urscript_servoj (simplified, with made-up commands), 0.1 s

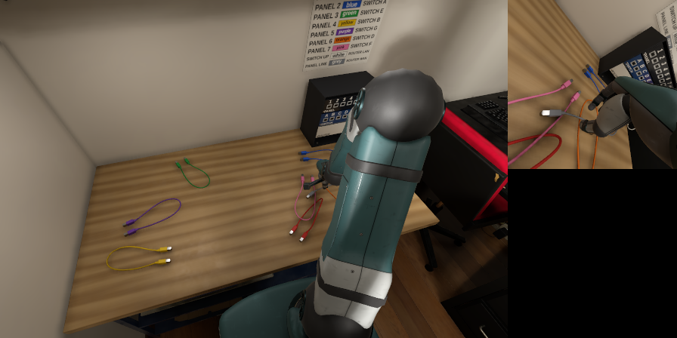R joints 30 27 131 -20 -19, 480 -237 865, -1 -23 -97, 97 -25 5, 14, tips 15 27 124, 15 67 126, 6 43 74. Torso joints 613. Base. Head -15 49. Camera 16 153 1562, 64 -17 -75, -26 -97 0
servoj([0.5207, 0.4760, 2.2839, -0.3421, -0.3393])
rq_move(219)
set_thumb([0.015, 0.027, 0.124])
set_index([0.015, 0.067, 0.126])
set_middle([0.006, 0.043, 0.074])
set_torso([0.613])
set_base([0.000, 0.000, 0.0000])
set_head([-0.2585, 0.8505])

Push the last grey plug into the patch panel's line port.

servoj([0.4848, 0.4930, 2.3263, -0.3842, -0.4610])
set_base([0.000, 0.000, 0.0003])
